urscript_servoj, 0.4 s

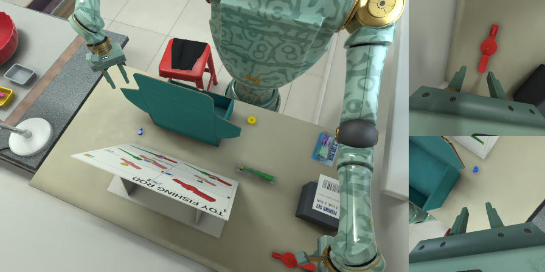R joints 52 106 -59 123 119 -62 -16, 366 -431 926, 24 25 -94, 73 -68 1, 40. L joints 65 15 -11 48 50 -107 -52, 685 343 848, 25 4 -97, -96 -11 -25, 48. Torso joints 283. Base. Camera 710 58 1581, -36 -18 -92, -37 93 -4
servoj([0.9137, 1.8439, -1.0347, 2.1415, 2.0783, -1.0859, -0.2711]) # right
rq_move(163) # right
servoj([1.1380, 0.2598, -0.1920, 0.8405, 0.8764, -1.8630, -0.9005]) # left
rq_move(143) # left
set_torso([0.283])
set_base([0.000, 0.000, 0.0000])

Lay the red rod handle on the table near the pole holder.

servoj([1.1047, 0.2466, -0.2329, 0.7739, 0.8335, -1.7210, -0.9644]) # left
